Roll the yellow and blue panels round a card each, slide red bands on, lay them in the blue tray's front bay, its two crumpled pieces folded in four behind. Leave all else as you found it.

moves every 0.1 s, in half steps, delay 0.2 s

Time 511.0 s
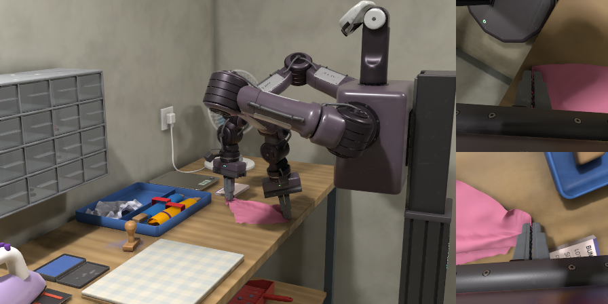C514 R502647662498600496429502570002e562543697 L546647619520598509402519503002e503544553

R488500473500504500500 L481500465e503494460
R488500471500504500500 L479500466502502500500e506494457
R490500471500506500500 L479500462502504502500
R490500471498508502500 L477498460
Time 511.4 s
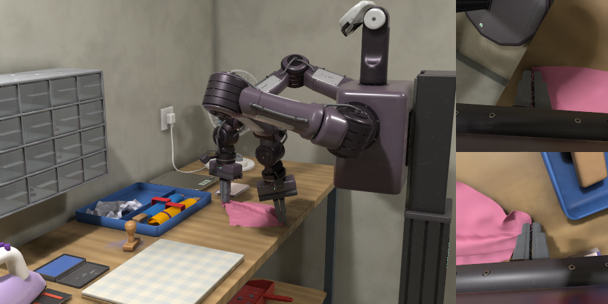C514 R498647656498600495430502572002e559544693 L541647612519598510402519503002e503543544

R488500471498508502500 L475498460500504502500
R488498473498510500500 L473500460500504502500
R490498475498510500500 L473500460502506502500e511512445
R492500475498512500500 L470500456502508504500e513522439
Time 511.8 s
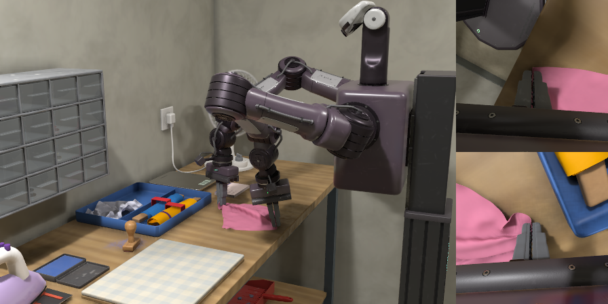C514 R495647650497600494435503576002e556546689 L535647604518598511402517506002e505543532

R496500476498514500500 L470498456502508504500e517522440
R498498478498514500500 L468498459502508504500e519524442
R500498480498514500500 L468500459502510504500e521528444
R502500482498514500500 L469500461502512504500e522532448
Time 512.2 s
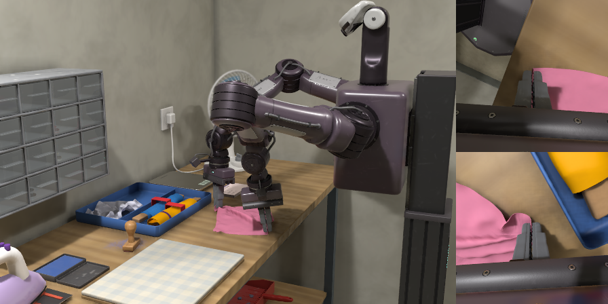C514 R494647644497600493442504582002e554547686 L529647594517598512402515512002e509548518

R503500484498514500500 L469500462502512506500e522532454
R505498484498514500500 L471498466502512506500e521522464
R505498486498514500500 L473498470502514506500
R507500487498514500500 L474498474502514504500
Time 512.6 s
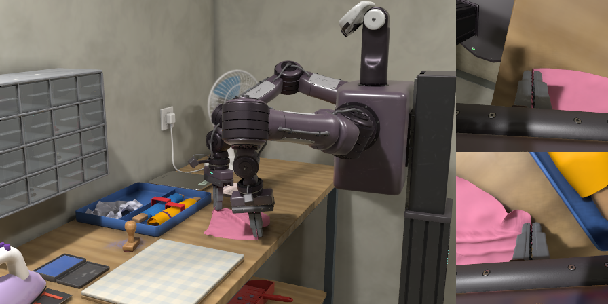C514 R493647640496600492451505587002e553549686 L521647585514598513403512521002e515554506

R509500489500514498500 L476500476502514504500
R509498489500512498500 L478500478502514504500
R509498489500512500500 L478498482502512504500
R509498491500510500500 L483498483500512504500
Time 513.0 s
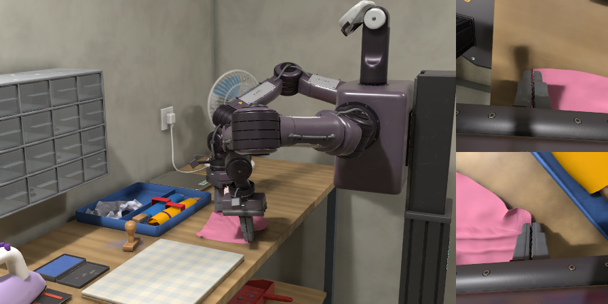C514 R495647637497600492461506592002e553550685 L515647579513598513405508531002e519556500

R509500493500508498500 L485498485500512504500
R508500495500508498500 L487498489502510504500
R508498495498508500500 L489498491502506504500
L496500496500504502500
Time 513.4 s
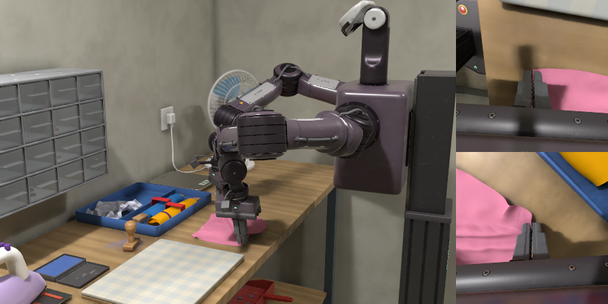C514 R496647635497600492467506594002e552550685 L511647576512598514408505540002e522557498

L500498500
L502498502
hold
hold
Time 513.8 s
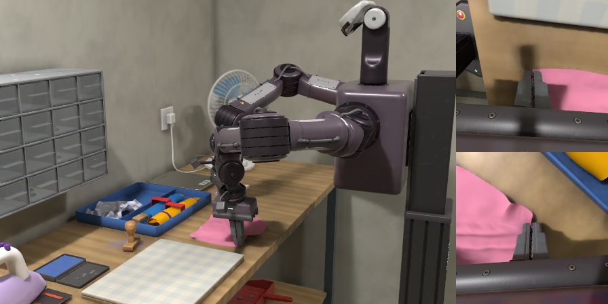C514 R496647635496600492470507595002e553550686 L509647575511598514409504542002e522557497

hold
L504498502
R504498502 L504498504
hold
hold
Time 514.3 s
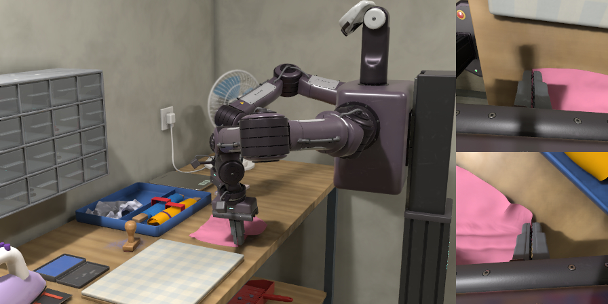C514 R497647635496600492470507595002e553550686 L510647575511598514409504542002e522557498

hold
R496500500500500502500 L496498498
R490500497500500504500 L492498495
R486498495501502506500 L485500493500500502500
R483498493499502506500 L481500494
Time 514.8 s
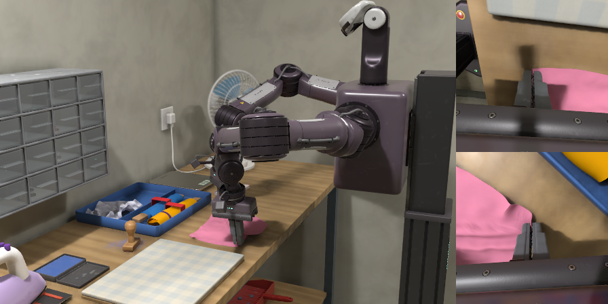C514 R495647635495600492470506595002e552550685 L509647574511598514409504542002e522557497

R481498492499500506500 L479498492
R479500492499500508500 L479498492500500502500
R477498492499502510500 L477498492
R475498490499502510500 L475498490502500502500
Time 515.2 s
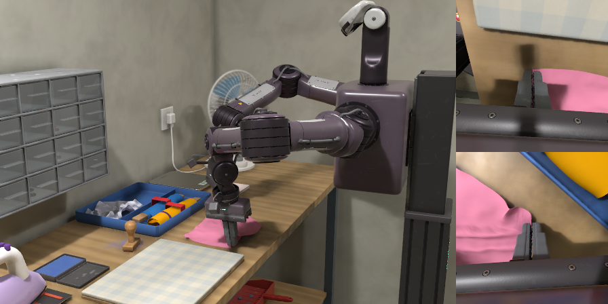C514 R491647633490599491470506595002e552551684 L504647573510598514409503542002e522558497

R477498490499502508500 L475498490
R477500492499502508500 L477500492500498502500
R479498494497500508500 L481498494
R484498495499500506500 L481498494500500502500
